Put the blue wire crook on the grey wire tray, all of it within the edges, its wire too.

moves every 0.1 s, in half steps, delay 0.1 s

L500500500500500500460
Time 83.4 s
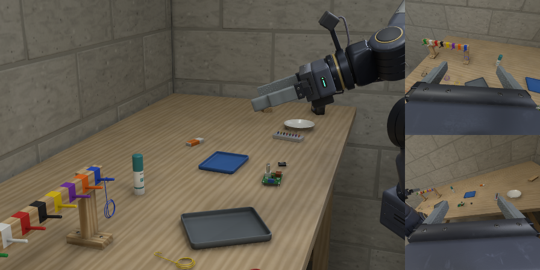C518 R655541577403521516521524595110e744502502 L522553465408535517519504598110e621491503

L488508496500500500460
L472522493500500502460
L450538492502500502500
L432550490502498504500
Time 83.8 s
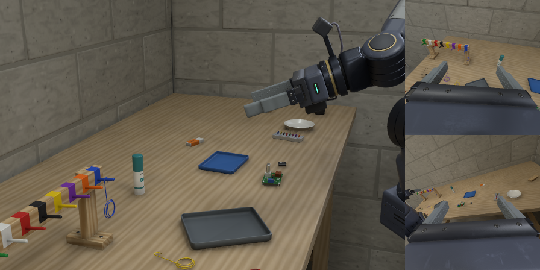C518 R655541577403521516521524595110e744502502 L517556464408534517520504598106e617490500

L424556493502498504460
L422556497502496504460
L422556501502494504460
L422556503502494504468
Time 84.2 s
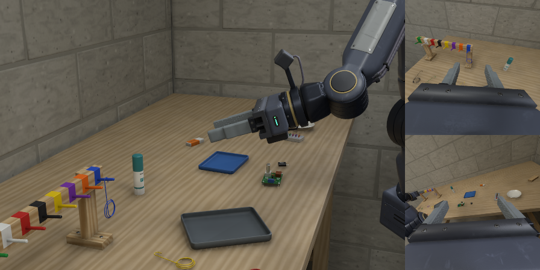C518 R655541577403521516521524595110e744502502 L500569462407532516518503598049e596491489

L420556505502492504500
L420554505502490504500
L418554507502488502500
L418552505502486502500
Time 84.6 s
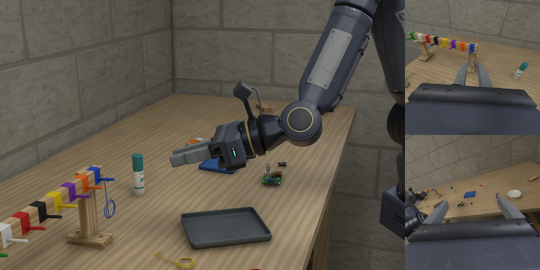C518 R655541577403521516521524595110e744502502 L482581463405530511511501599024e576497482

L424546503502486504500
L432540502500486502500
L446530502500488502500e456532496
L460520499502490502500
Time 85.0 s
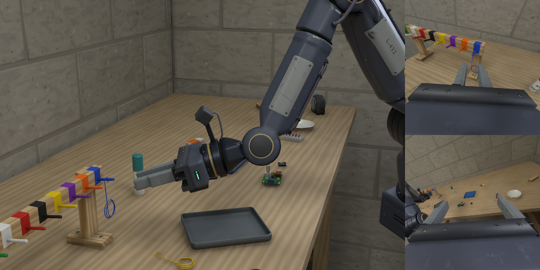C518 R655541577403521516521524595110e744502502 L466591464404528502502501600024e560507481

L478510495
L492502500500498500500
hold
hold
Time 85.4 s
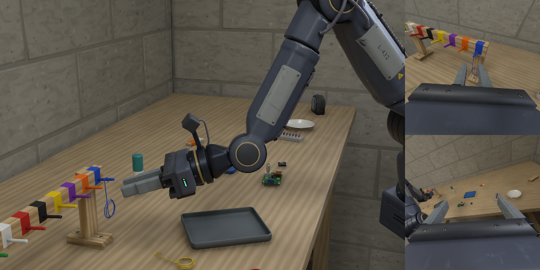C518 R655541577403521516521524595110e744502502 L462594464404528498498500600024e555510480

hold
hold
hold
L504496500
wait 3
L486504500500500502500
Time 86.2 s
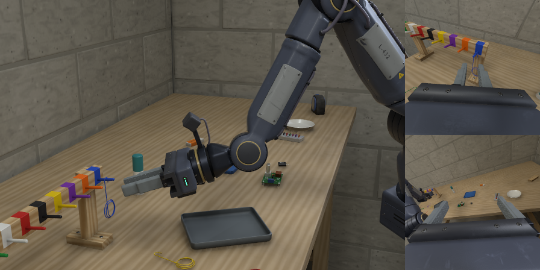C518 R655541577403521516521524595110e744502502 L462594464404528498498500600024e556510480

L470508501
L464510501
L466510501
L474506501
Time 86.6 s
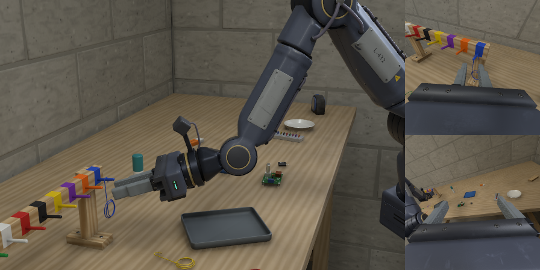C518 R655541577403521516521524595110e744502502 L457595464404527498498500600024e552513480

L484504501500498500500
L494500500
L498498500
hold
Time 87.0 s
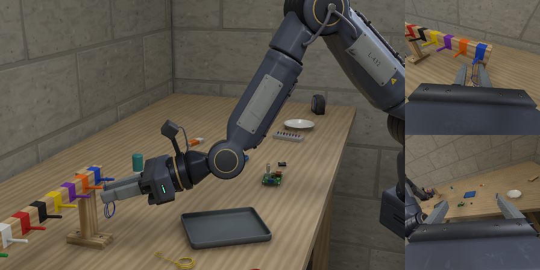C518 R655541577403521516521524595110e744502502 L452597464404527497497500600024e550516481

L502498500500500500476
hold
hold
hold
hold
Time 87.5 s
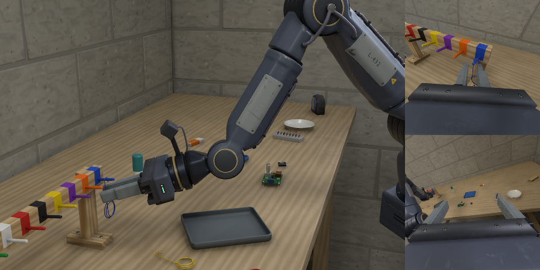C518 R655541577403521516521524595110e744502502 L452597464404527497497500600018e550516481

hold
L504496500
L516492495
L530488489
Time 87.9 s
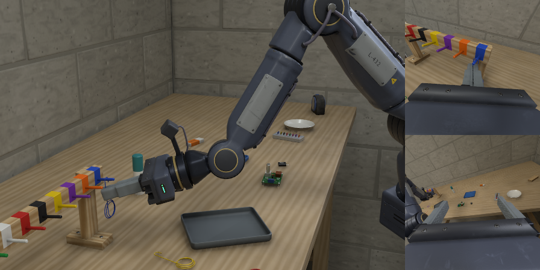C518 R655541577403521516521524595110e744502502 L453597464404527497497500600000e550516481

L539486485
L543488482
L538492487
L528494489
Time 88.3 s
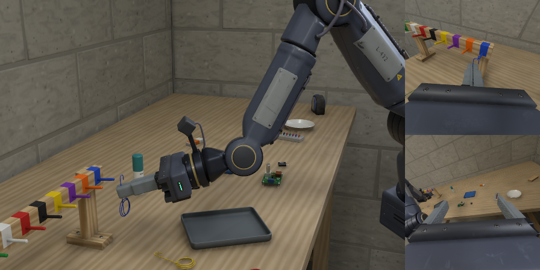C518 R655541577403521516521524595110e744502502 L461594460404527497497500600000e554512480

L516496493
L506498498
hold
hold
hold
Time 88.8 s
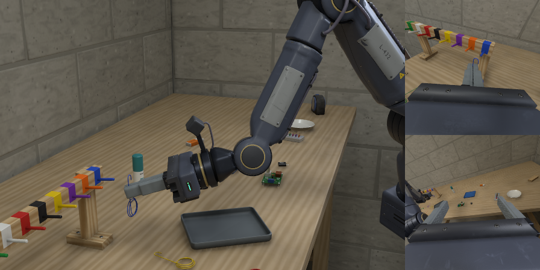C518 R655541577403521516521524595110e744502502 L463594459404527497497500600000e555511480

L512498502494504496500
L522500503488510490500
L534500507483514483500
L542502513479518479500
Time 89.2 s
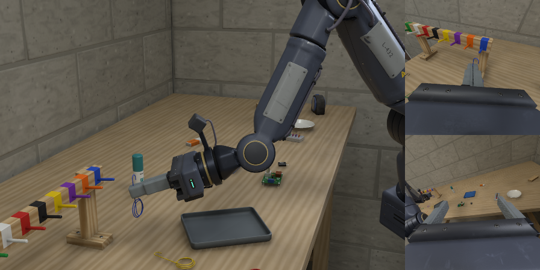C518 R655541577403521516521524595110e744502502 L466594460405532500502506600000e557509480

L545504516479520479500
L545504516477522479500
L543506519477524481500
L543508521479524481500
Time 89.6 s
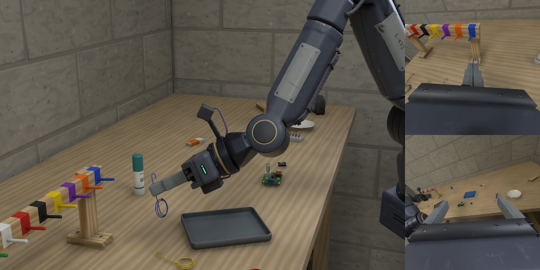C518 R655541577403521516521524595110e744502502 L476595463412548508520521596000e565503481

L543510523479524483500
L543510523477524483500
L541512523477526483500
L539512525479526485500
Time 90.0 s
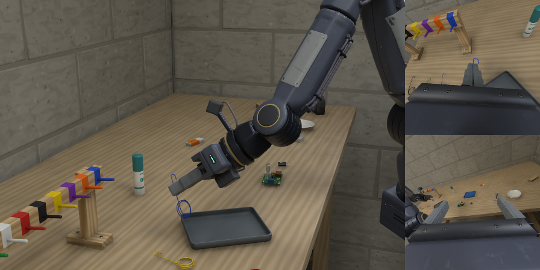C518 R655541577403521516521524595110e744502502 L485598468422561514540532586000e571500482

L537514523479526485500
L537516523477526485500
L535518523478526487500
L533518521478526487500
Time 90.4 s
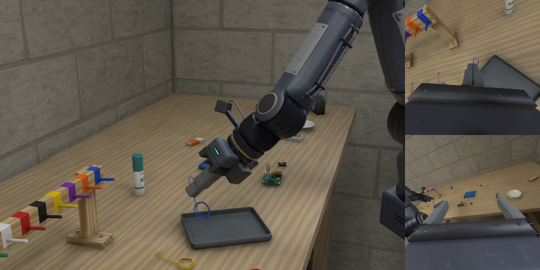C518 R655541577403521516521524595110e744502502 L493601473432571517560540570000e576497483

L531518519478528487500
L531518517478526489500
L529522517478526489500
L525522515478526489500
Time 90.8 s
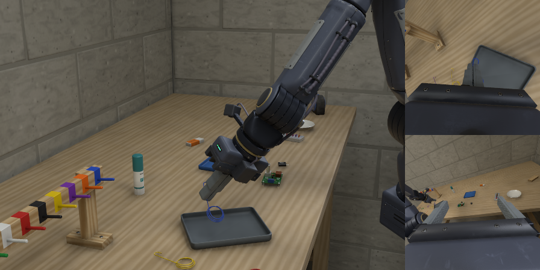C518 R655541577403521516521524595110e744502502 L500605477443580516575544549000e578496483

L522522513476526491500
L520524511476526491500
L518524509476526491500
L516524507476526491500
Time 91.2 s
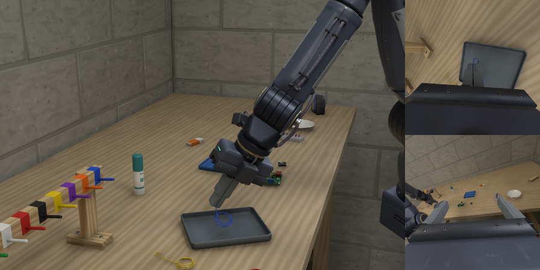C518 R655541577403521516521524595110e744502502 L504611480452587512586545524000e577496484

L514526506476526493500
L512526504476526493500
L510528504482518495500
L506526504490510496500
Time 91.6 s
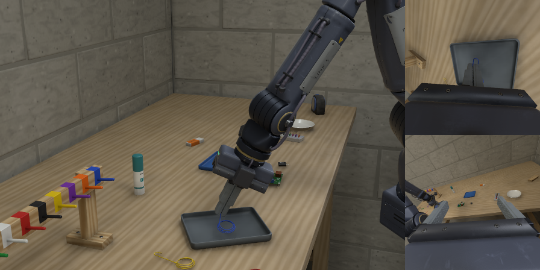C518 R655541577403521516521524595110e744502502 L507616481458591504591542499000e574498485

L506522502496506498500
L502514498
hold
L502502500
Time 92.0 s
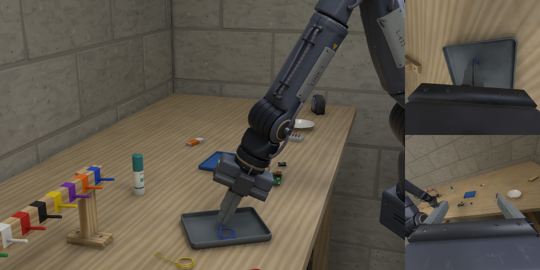C518 R655541577403521516521524595110e744502502 L507621482460591503591541495000e570500485

hold
hold
L500498500500500500513
hold
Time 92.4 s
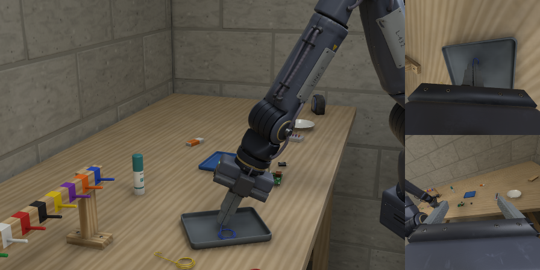C518 R655541577403521516521524595110e744502502 L507621482460591503591541495000e570500485

hold
hold
hold
hold
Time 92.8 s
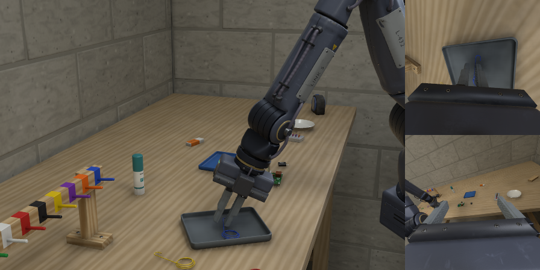C518 R655541577403521516521524595110e744502502 L507621482460591503591541495013e570500485

L502496500
L504486500
L506470500500500500537
L512448500
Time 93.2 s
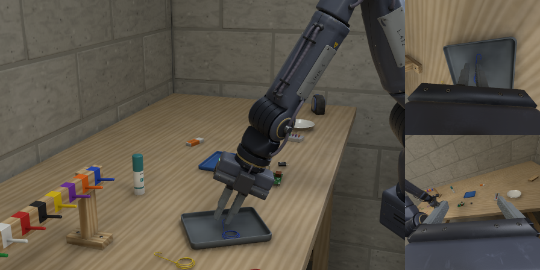C518 R655541577403521516521524595110e744502502 L508619482460591503591541495013e571499485

L518430499
L522428497
L522432495
L516448497
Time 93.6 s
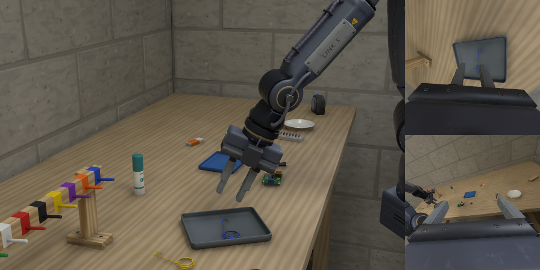C518 R655541577403521516521524595110e744502502 L512604481459591503591541495039e586494482

L510464500
L506482502
L502494500
hold
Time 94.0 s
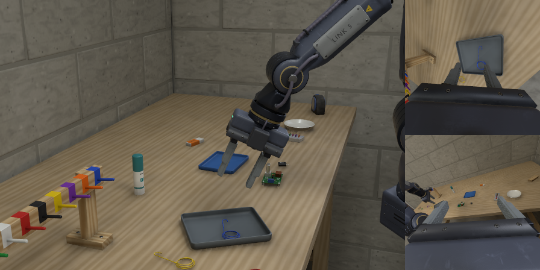C518 R655541577403521516521524595110e744502502 L514598481460591503591541495050e595492480

hold
hold
hold
L500500500
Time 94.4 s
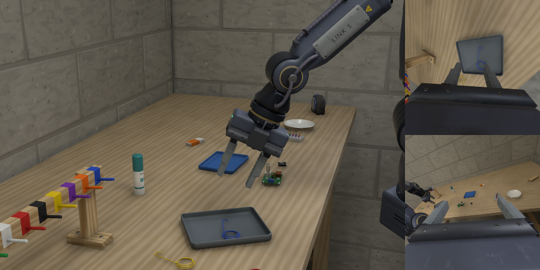C518 R655541577403521516521524595110e744502502 L513598481460591503591540495050e595492480

hold
hold
hold
hold
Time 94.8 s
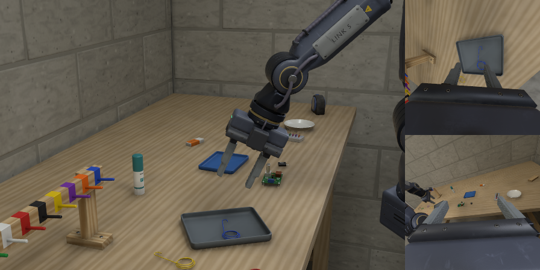C518 R655541577403521516521524595110e744502502 L513598481460591503591541495050e595492480

hold
hold
hold
hold
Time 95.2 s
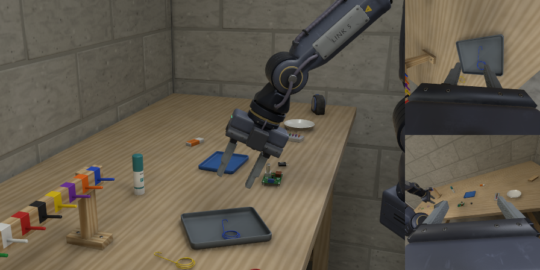C518 R655541577403521516521524595110e744502502 L513598481460591503591541495050e595492480

done
